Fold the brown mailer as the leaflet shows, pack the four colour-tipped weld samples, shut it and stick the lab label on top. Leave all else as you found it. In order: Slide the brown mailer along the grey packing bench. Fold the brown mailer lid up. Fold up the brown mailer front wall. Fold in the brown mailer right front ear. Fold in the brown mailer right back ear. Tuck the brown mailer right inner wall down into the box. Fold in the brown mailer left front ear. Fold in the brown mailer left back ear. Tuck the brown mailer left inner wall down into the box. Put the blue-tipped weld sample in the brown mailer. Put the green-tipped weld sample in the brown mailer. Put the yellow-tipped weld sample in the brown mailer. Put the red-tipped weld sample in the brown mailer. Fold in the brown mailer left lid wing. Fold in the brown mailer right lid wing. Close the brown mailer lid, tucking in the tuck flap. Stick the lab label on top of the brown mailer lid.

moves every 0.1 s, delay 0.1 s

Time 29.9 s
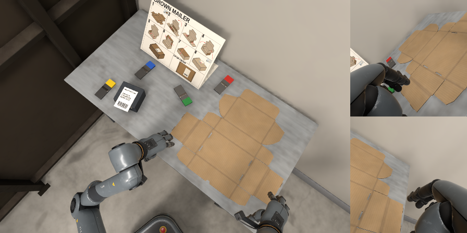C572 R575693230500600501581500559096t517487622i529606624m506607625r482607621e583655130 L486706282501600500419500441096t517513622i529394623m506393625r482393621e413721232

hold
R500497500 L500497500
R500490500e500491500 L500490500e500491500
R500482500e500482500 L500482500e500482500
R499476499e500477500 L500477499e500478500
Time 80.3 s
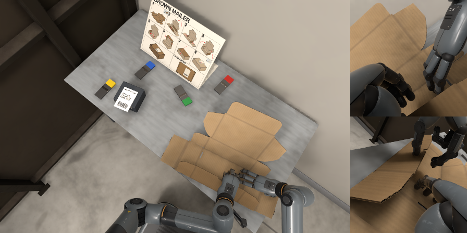C572 R596757246503600501412502548096t517463607i532630606m506632607r479631604e596715152 L562743252510598518457521412030t516477623i526430624m506430624r487460567e461730226

L503519510e496496510
L503522510t501494500e496498506
L502524510t502493500
Rm500480508 L501524509t502493500
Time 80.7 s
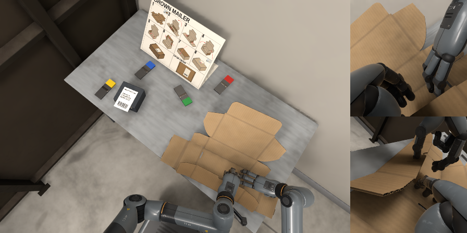C572 R596756245503600501412503548096t517463607i532630606m506630608r479631604e596714152 L563744253511598518457521412032t515479623i526430624m506430624r487460567e461728228

R505513498 L501525509t503492500
Rm500481508 L501526509t503491500
Rm500482508 L501525509t504491500
Rm500483507 L500521508
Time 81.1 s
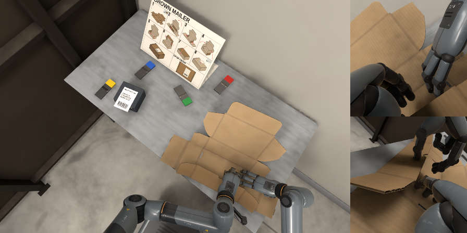C572 R596756245504600501412503548096t517463607i532630606m506629608r479631604e596714152 L563744253511598517456520412032t515478624i526430624m506430624r487460567e461728228

L499516506t505491499
Rm500484507 L498509503
L497503499
Rm500485508 L494497494501499501500
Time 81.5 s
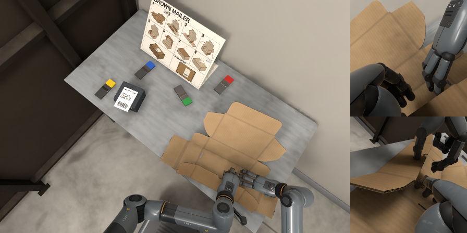C572 R596757245503600501412502547096t517463607i532630606m506629608r479631604e596715152 L562744252510598517456520412029t518476624i526430624m506430624r487460567e460729227

Rm500485508 L490493491498500502500
Rm500486508 L485495489497500502500
L482499489496499502500t499499500e489503496
L482504489496499503500t499501500
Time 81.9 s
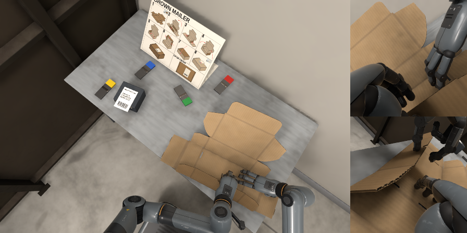C572 R596757245503600501411502546096t517463607i532630606m506630608r479631604e596714152 L556741247508599514456516412024t520470623i526430624m506430624r487460567e457730226

Rm500486508 L484506490496500503500t498502500
L486507491497500502500t498503500
R503512498 L489506493497500502500t498503500
Rm500486508 L494505494497499502500t499503500
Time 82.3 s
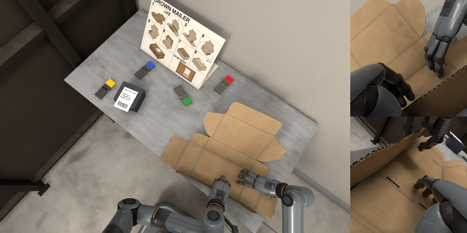C572 R596757245503600501411502546096t517463607i532630606m506630608r479631604e596714152 L549742243505599509456510411027t518473623i526430624m506430624r487460567e452732223

L497505495
Rm500487507 L499504497499499501500t500502500
hold
hold
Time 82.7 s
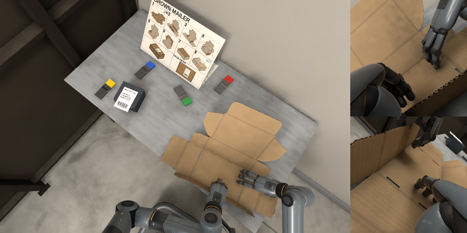C572 R596757245503600501411502546096t517463607i532630606m506630608r479631604e596714152 L547743240503600507457508410030t517476623i526430624m506430624r487460567e452732222

Rm500488507
hold
L502501501
R503510498 L503501501500501500500
R503505498m500489507 L506500500501501499500
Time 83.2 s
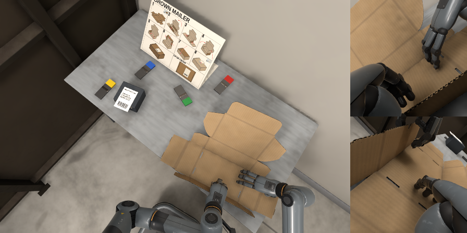C572 R596757245503600501411502547096t517463607i532630606m506630608r479631604e596714152 L547743240503600507457508410030t517476623i526430624m506430624r487460567e452732222

R504501499 L508498499503501498500
R506499503 L510495497505502498500
R507501505m500490505 L511493498505502498500
R506507504m500493503 L512492503504502498500
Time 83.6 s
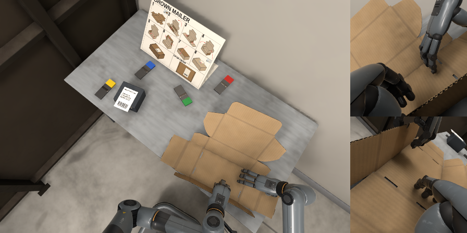C572 R597755246505600498412505546096t517463607i532630606m506625612r479631604e597713154 L551741239506599513455514412031t517477623i526430624m506430624r487460567e454732223

R504512502m500496501 L512494510502502498500
R503515501m500497501 L512496517e507495510
R502515501m500497502 L512500521t500498500
Rm500498503 L511503523501500500500
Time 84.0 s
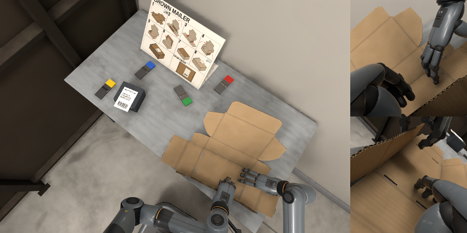C572 R598756247504600500411503546096t517463607i532630606m506627608r479631604e597713155 L556739245508599515454517413033t517479623i526430624m506430624r487460567e458730226

Rm500498503 L510507522502500499500t500497500
R501512501m500499504 L510510521502500499500t501496500
Rm500499504 L509513519502500499500t501495500
Rm500499504 L508515517
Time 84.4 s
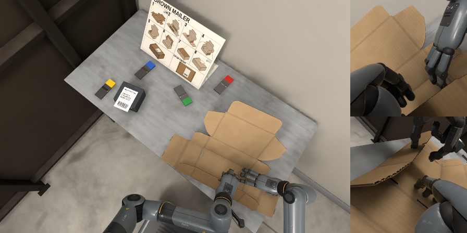C572 R598757247503600500411503546096t517463607i532630606m506629607r479631604e597713155 L560742253509598518454520414033t516479624i526430624m506430624r487460567e459729228

Rm500499504 L507516514t502494500
L505518512
Rm500499503 L504522511t503490499
Rm500500503 L503527511t504487499
